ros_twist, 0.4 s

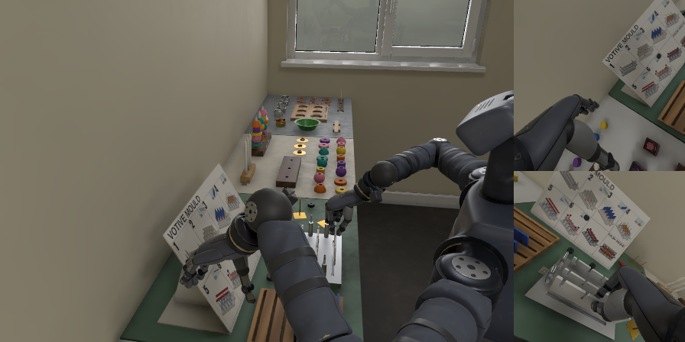R 443 -146 107, 6 4 -100, 94 32 7, 0, tips 15 38 125, 16 53 126, 7 44 66, -10 42 58, -22 41 53. L 449 399 277, 0 0 -100, -100 0 0, 96, tips 15 12 123, 21 -106 124, 4 -106 125, -13 -107 122, -28 -104 102. Base. Camera 42 937 813, 48 -78 -41, -85 -52 -1

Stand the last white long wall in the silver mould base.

right_twist: {linear: {x: 0.000, y: -0.001, z: -0.021}, angular: {x: 0.00, y: -0.02, z: 0.00}}
right_gripper: {position: 0.000}
right_thumb: {thumb_x: 0.000, thumb_y: 0.000, thumb_z: 0.000}
right_index: {index_x: 0.000, index_y: 0.000, index_z: 0.000}
right_middle: {middle_x: 0.000, middle_y: 0.000, middle_z: 0.000}
right_ring: {ring_x: 0.000, ring_y: 0.000, ring_z: 0.000}
right_little: {little_x: 0.000, little_y: 0.000, little_z: 0.000}
left_twist: {linear: {x: 0.000, y: 0.000, z: 0.000}, angular: {x: 0.00, y: 0.00, z: 0.00}}
left_gripper: {position: 0.096}
left_thumb: {thumb_x: 0.000, thumb_y: 0.000, thumb_z: 0.000}
left_index: {index_x: 0.000, index_y: 0.000, index_z: 0.000}
left_middle: {middle_x: 0.000, middle_y: 0.000, middle_z: 0.000}
left_ring: {ring_x: 0.000, ring_y: 0.000, ring_z: 0.000}
left_little: {little_x: 0.000, little_y: 0.000, little_z: 0.000}
cmd_vel: {linear: {x: 0.000, y: 0.000}, angular: {z: 0.000}}
